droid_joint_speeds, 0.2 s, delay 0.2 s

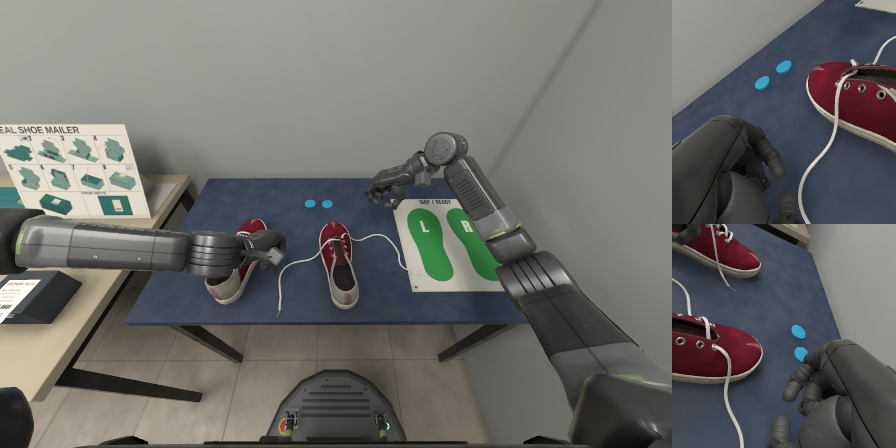R joints 58 26 -35 79 71 -84 -29, 559 -129 152, -7 4 -100, 47 88 0, 5, tips 18 32 106, 18 62 108, 6 43 74, -10 40 66, -22 39 60. L joints 102 53 -125 130 32 -51 96, 410 147 96, 0 -16 -99, -98 17 -2, 5, tips 17 -33 107, 18 -62 108, 6 -43 74, -10 -40 66, -21 -39 60. Torso joints 276. Base. Head 0 46. Camera 100 1 603, 66 0 -75, 0 -100 0

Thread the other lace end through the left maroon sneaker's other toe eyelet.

[0.03, 0.01, 0.01, 0.03, 0.01, -0.03, 0.03, 0.94, 0.000, 0.000, 0.000, 0.000, 0.000, 0.000, 0.000, 0.000, 0.000, 0.000, 0.000, 0.000, 0.000, 0.000, 0.000, 0.36, -0.14, -0.21, -0.45, 0.99, 0.75, -1.33, 0.95, 0.000, 0.000, 0.000, 0.000, 0.000, 0.000, 0.000, 0.000, 0.000, 0.000, 0.000, 0.000, 0.000, 0.000, 0.000, -0.015, 0.000, 0.000, 0.00, 0.00, 0.00]
